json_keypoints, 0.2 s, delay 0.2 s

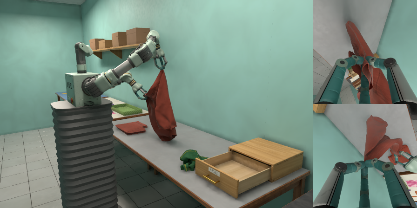R 586 -157 614, 36 5 -93, -37 93 -9, 0, tips 0 -7 142, 8 3 143, -6 2 142. L 540 35 365, 52 -40 -76, 82 49 30, 1, tips 0 10 143, 6 -5 142, -7 -4 142. Base. Camera -366 -1632 691, 51 84 -20, 85 -52 -3
{"right": {"points": [543.2, -162.8, 726.4, 589.8, -166.5, 615.4, 582.5, -148.0, 613.5], "thumb": [0.0, -6.8, 142.2], "index": [8.1, 3.4, 142.7], "middle": [-6.2, 2.1, 141.9]}, "left": {"points": [478.6, 82.6, 455.4, 549.1, 39.7, 367.7, 531.6, 29.4, 361.3], "thumb": [0.0, 9.6, 143.1], "index": [6.2, -4.6, 141.9], "middle": [-7.3, -4.5, 141.5]}, "base": [0.0, 0.0, 0.000]}

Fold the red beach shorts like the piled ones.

{"right": {"points": [533.3, -181.6, 733.8, 584.5, -199.5, 624.1, 564.5, -156.0, 618.3], "thumb": [0.0, 14.9, 126.8], "index": [-21.8, -12.8, 115.3], "middle": [21.8, -12.8, 115.5]}, "left": {"points": [475.6, 90.7, 518.0, 553.3, 66.1, 427.0, 514.6, 48.2, 410.3], "thumb": [0.0, -13.8, 126.6], "index": [-21.5, 12.5, 115.8], "middle": [20.7, 12.3, 116.6]}, "base": [0.0, -0.1, 0.000]}
